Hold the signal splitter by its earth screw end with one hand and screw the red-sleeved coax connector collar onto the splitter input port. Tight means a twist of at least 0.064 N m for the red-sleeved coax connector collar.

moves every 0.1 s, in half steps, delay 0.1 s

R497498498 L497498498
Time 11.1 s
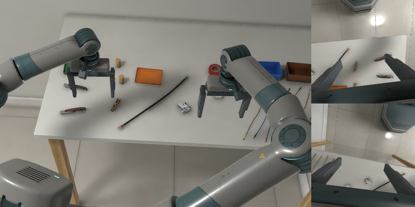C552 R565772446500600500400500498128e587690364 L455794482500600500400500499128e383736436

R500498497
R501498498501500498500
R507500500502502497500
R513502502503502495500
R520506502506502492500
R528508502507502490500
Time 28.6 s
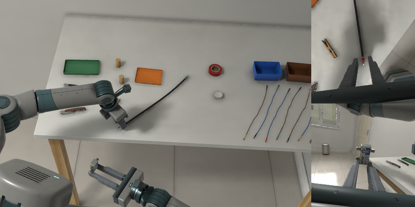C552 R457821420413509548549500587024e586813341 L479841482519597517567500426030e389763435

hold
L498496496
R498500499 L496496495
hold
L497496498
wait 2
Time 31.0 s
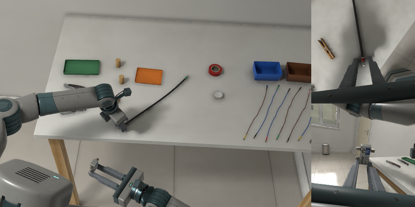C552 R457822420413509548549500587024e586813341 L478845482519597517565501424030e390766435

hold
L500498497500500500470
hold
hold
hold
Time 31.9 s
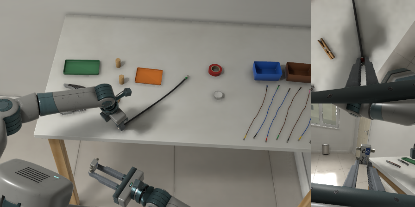C552 R457821420413509548549500587024e586813341 L479845482519597517566501424012e390766435

L492450473507494505500
L489440453509490511500
L484432432513484516500
L482426411518480523500
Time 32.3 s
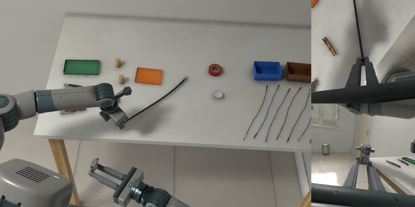C552 R457821420413509548549500587024e586813341 L478838479516597521567505426012e388761436

L478424396522478528500
L476424385522476531500
R498498499 L474426381524474532500e573424493
R500498503e501496508 L474426381524474532500
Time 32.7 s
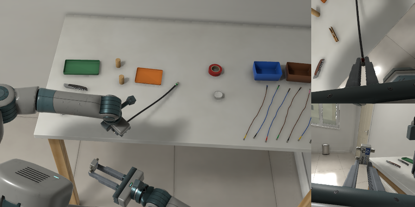C552 R457821420413509548549500587024e586813341 L475826463500595533574522436012e391749436

R503498507 L475430384524476529500
R505498513 L473438393519478526500e587436478
R506496516499500502500 L476448407515482520500e576426476
R506496516 L476462427511486515500e561430477
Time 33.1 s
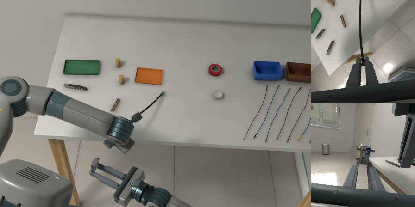C552 R457822421413509548549500587024e587813342 L471815445480588544576542451012e404739434

R506498512 L479476443e541442480
R503498510 L483488461503494507500e525456486
R503498507 L487494476e515464489
R500498503
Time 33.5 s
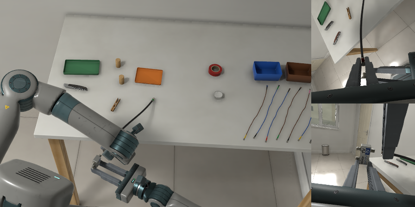C552 R459821424413508548549501587024e588810345 L468810434472584547576549458012e411728431

R500498500 L497496493500500500500
hold
L498498496
hold
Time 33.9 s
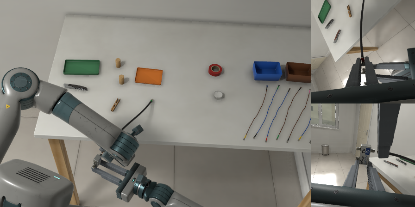C552 R459821424413508548549501587024e588810345 L467810433470584546576550458012e413725430

hold
hold
hold
hold
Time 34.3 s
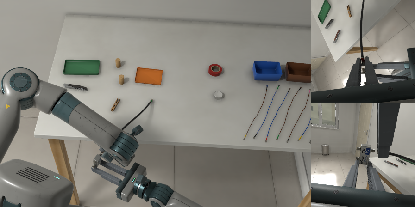C552 R459821424413508548549501587024e588810345 L467810433470584546576550458012e413725430

L497498498
L495498497
L493498495
L493498493
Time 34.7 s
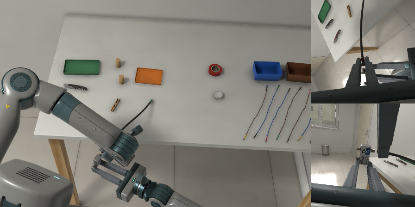C552 R459821424413508548549501587024e588810345 L467810433470584546576550458012e412725430

hold
hold
L496498495
L495498494
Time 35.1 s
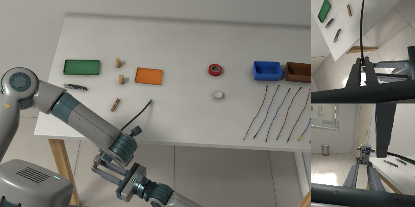C552 R459821424413508548549501587024e588810345 L467810432471584546576550458012e412725430

hold
L495496494
L496498492
L496498492
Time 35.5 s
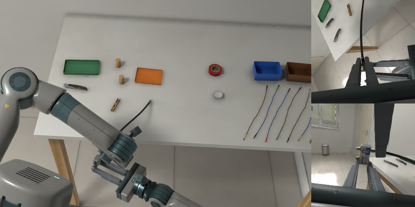C552 R459821424413508548549501587024e588810345 L466810432471584546576550458012e412725430

L496498492
hold
L496498495500498500500
hold
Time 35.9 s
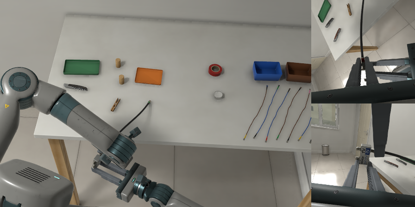C552 R459821424413508548548501588024e588810346 L466810431471583547576550458012e412725430

hold
R500498500500502500500
hold
hold
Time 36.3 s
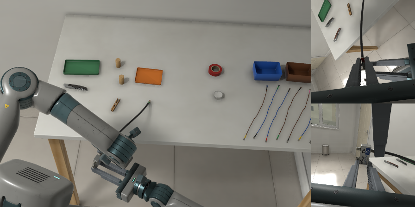C552 R459821424413508548548501588024e588810346 L466810431470583546576550458012e412725430

L496498495
L496498495497498498500
L496498495493498490500
L496500495485498477500
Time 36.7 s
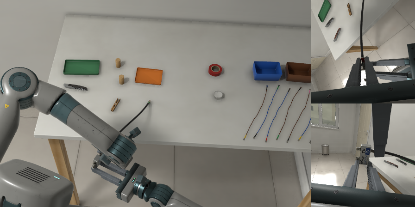C552 R459821424413508548548501587024e588810345 L466810431471584546576550458012e412725430

L496500495476500458500
R497498500 L496500495468500445500
L496500495463500435500
L496498495460498432500
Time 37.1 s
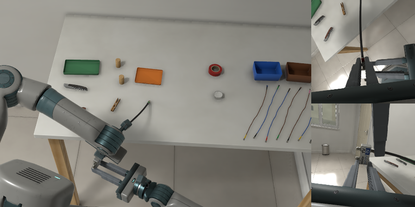C552 R459821424413509548548500588024e588810345 L466810430488592537584529454012e396728434

L499498494461498431500
L499498494461500431500
L499498494463500432500
L499498494461500431500
